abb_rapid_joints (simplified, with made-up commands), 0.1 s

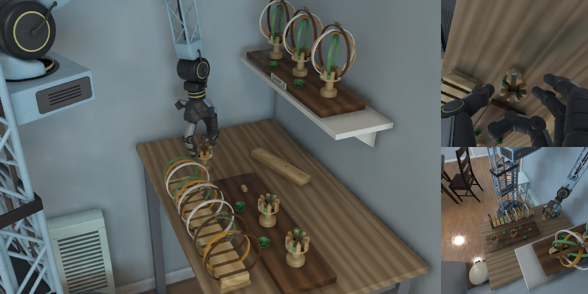R joints -7 62 -9 114 -3 4 -1, 602 -41 93, 1 -14 -99, 99 12 0, 76, tips 0 -53 176, 30 66 178, 0 46 179, -30 -25 119. Torso joints 781. Base. Camera -367 -1114 949, 60 61 -51, 71 -70 0
MoveAbsJ [-7.4,61.8,-8.7,114.2,-2.9,3.9,-0.6], v10, fine, tool0;
g_MoveTo 76.5;
Set_thumb [0.0,-53.3,175.8];
Set_index [30.3,66.1,177.8];
Set_middle [0.0,46.4,178.5];
Set_ring [-30.3,-25.2,119.1];
Set_torso [781.3];
Set_base [0.0,0.0,0.0];

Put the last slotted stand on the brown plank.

MoveAbsJ [-7.2,63.4,-8.6,113.3,-2.9,3.1,-0.5], v100, fine, tool0;
g_MoveTo 75.7;
Set_thumb [0.0,-53.4,175.7];
Set_index [30.3,66.4,177.8];
Set_middle [0.0,46.1,178.5];
Set_ring [-30.3,-25.1,119.1];
